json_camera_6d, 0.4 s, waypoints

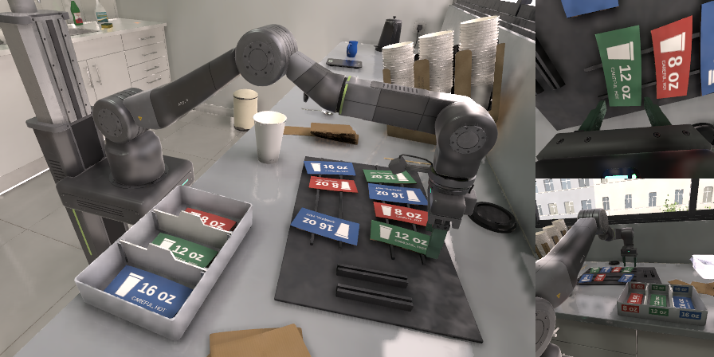R 322 117 596, 6 86 51, 40 -49 78, 68. Base. Camera 448, 4 -83 -55
{"arm": {"position": [0.322, 0.117, 0.596], "rotation": [-0.916, -0.161, 0.367, 0.397, -0.491, 0.775], "gripper": 0.068}, "base": [0.000, 0.000, 0.000]}

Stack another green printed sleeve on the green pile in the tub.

{"arm": {"position": [0.323, 0.125, 0.602], "rotation": [-0.916, -0.161, 0.367, 0.397, -0.491, 0.775], "gripper": 0.068}, "base": [0.001, 0.001, 0.000]}
